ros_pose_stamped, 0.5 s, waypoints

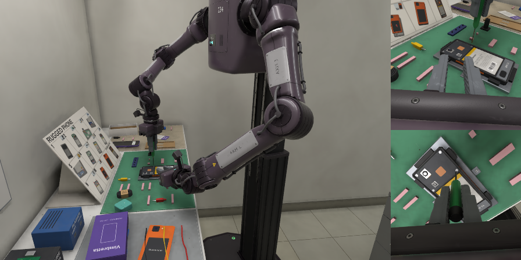R 361 -162 113, 0 0 -100, -76 -65 -1, 14. L 354 6 90, 31 -93 -21, -95 -31 0, 20. Base. Camera 504 862 562, -30 -89 -34, -95 32 0
right_pose: {position: {x: 0.3615, y: -0.1619, z: 0.1126}, orientation: {x: -0.909, y: 0.417, z: -0.002, w: 0.002}}
right_gripper: {position: 0.0140}
left_pose: {position: {x: 0.3541, y: 0.0063, z: 0.0902}, orientation: {x: 0.630, y: -0.454, z: 0.509, w: 0.370}}
left_gripper: {position: 0.0199}
base: {forward: 0.0000, left: 0.0000, turn_left: 0.000}

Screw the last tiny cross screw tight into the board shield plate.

right_pose: {position: {x: 0.3602, y: -0.1639, z: 0.1062}, orientation: {x: -0.889, y: 0.459, z: -0.001, w: 0.002}}
right_gripper: {position: 0.0000}
left_pose: {position: {x: 0.3540, y: 0.0061, z: 0.0903}, orientation: {x: 0.630, y: -0.454, z: 0.510, w: 0.370}}
